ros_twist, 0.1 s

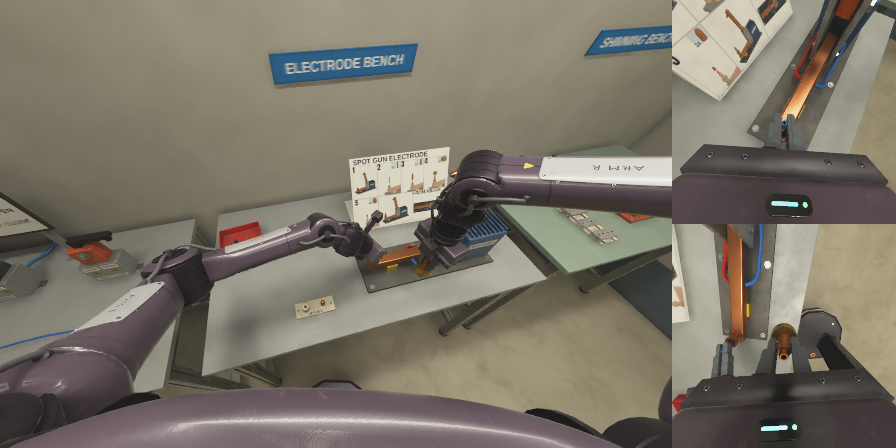R 438 -226 250, 1 0 -100, -87 -49 0, 19. L 541 -119 160, 42 -49 -77, -76 -65 0, 6. Base. Head 2 50. Camera 135 0 764, 64 2 -77, 3 -100 0

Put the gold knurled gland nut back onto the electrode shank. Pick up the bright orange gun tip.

right_twist: {linear: {x: 0.000, y: 0.000, z: 0.000}, angular: {x: 0.00, y: 0.00, z: 0.00}}
right_gripper: {position: 0.001}
left_twist: {linear: {x: 0.005, y: -0.001, z: -0.011}, angular: {x: 0.00, y: 0.00, z: 0.00}}
left_gripper: {position: 0.000}
cmd_vel: {linear: {x: 0.000, y: 0.000}, angular: {z: 0.00}}
head: {pan: 0.00, tilt: 0.00}
